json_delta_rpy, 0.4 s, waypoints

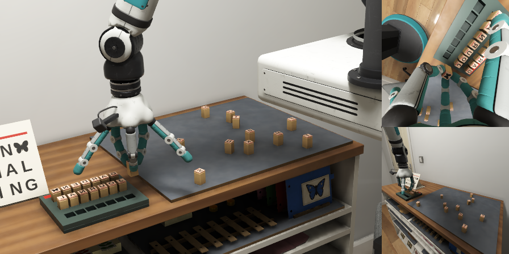R 438 309 942, 0 -1 -100, 89 -46 1, 18, tips 0 -14 147, 110 -35 132, 11 15 147, -10 14 146, -110 -36 132. Base. Camera -535 853 1444, 76 -54 -36, -59 -80 -4

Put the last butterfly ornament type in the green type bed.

{"arm": {"position": {"x": -3.9, "y": 12.8, "z": -15.0}, "rotation": {"roll": 0.4, "pitch": 0.1, "yaw": -0.1}, "grip": 0.09, "thumb": {"thumb_x": 0.0, "thumb_y": 1.3, "thumb_z": -0.6}, "index": {"index_x": 0.4, "index_y": 0.0, "index_z": -0.2}, "middle": {"middle_x": -0.8, "middle_y": -1.1, "middle_z": -0.3}, "ring": {"ring_x": 0.1, "ring_y": 0.0, "ring_z": 0.2}, "little": {"little_x": -0.4, "little_y": 0.0, "little_z": -0.5}}, "base": {"forward": 0.8, "left": 0.2, "turn_left": 0.0}}
